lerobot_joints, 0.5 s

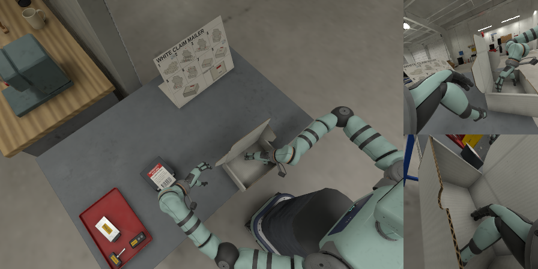R joints 82 37 -77 109 61 -78 89, 492 31 813, 3 1 -100, 85 53 3, 81, tips 13 -10 102, 18 89 104, 3 89 105. L joints 60 51 -12 56 155 -114 -1, 578 280 949, -32 -58 -75, -55 76 -35, 55, tips 12 -6 105, 18 -73 106, 3 -73 105. Torso joints 174. Base. Camera 462 416 1887, 27 -24 -93, -65 -76 0
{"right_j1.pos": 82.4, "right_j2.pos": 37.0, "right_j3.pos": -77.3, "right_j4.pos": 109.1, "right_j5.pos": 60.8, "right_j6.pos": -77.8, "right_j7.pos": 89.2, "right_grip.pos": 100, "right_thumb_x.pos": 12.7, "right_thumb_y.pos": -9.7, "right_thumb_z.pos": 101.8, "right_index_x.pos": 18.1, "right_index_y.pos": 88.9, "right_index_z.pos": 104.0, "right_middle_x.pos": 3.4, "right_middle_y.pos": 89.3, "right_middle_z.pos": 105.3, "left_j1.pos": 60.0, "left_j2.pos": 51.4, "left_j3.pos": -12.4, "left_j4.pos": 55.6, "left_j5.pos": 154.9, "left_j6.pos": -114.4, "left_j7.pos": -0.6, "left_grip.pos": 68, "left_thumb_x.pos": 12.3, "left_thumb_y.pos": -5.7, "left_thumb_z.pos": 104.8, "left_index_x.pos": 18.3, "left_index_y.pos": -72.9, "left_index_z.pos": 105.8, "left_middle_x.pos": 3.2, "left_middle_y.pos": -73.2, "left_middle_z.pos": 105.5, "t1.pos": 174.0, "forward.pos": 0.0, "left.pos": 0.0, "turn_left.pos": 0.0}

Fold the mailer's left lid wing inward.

{"right_j1.pos": 81.5, "right_j2.pos": 36.5, "right_j3.pos": -78.0, "right_j4.pos": 107.8, "right_j5.pos": 60.5, "right_j6.pos": -76.5, "right_j7.pos": 88.0, "right_grip.pos": 88, "right_thumb_x.pos": 10.8, "right_thumb_y.pos": -5.4, "right_thumb_z.pos": 102.3, "right_index_x.pos": 17.7, "right_index_y.pos": 88.6, "right_index_z.pos": 104.1, "right_middle_x.pos": 4.5, "right_middle_y.pos": 78.5, "right_middle_z.pos": 107.4, "left_j1.pos": 63.1, "left_j2.pos": 44.7, "left_j3.pos": -7.0, "left_j4.pos": 46.7, "left_j5.pos": 146.2, "left_j6.pos": -108.0, "left_j7.pos": 11.1, "left_grip.pos": 68, "left_thumb_x.pos": 12.4, "left_thumb_y.pos": -5.4, "left_thumb_z.pos": 104.8, "left_index_x.pos": 18.2, "left_index_y.pos": -73.1, "left_index_z.pos": 105.7, "left_middle_x.pos": 3.3, "left_middle_y.pos": -73.5, "left_middle_z.pos": 105.9, "t1.pos": 173.9, "forward.pos": -0.1, "left.pos": -0.1, "turn_left.pos": 0.0}
